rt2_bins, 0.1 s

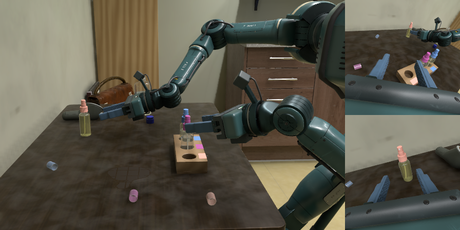R 668 -326 803, 95 -18 -26, -20 -98 -2, 62. L 475 35 870, 62 -74 -27, -76 -65 0, 58. Base. Camera 693 735 1111, -21 -93 -29, -98 22 0

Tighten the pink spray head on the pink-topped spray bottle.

0 129 127 127 128 128 128 112 128 128 128 128 128 128 120 128 128 128
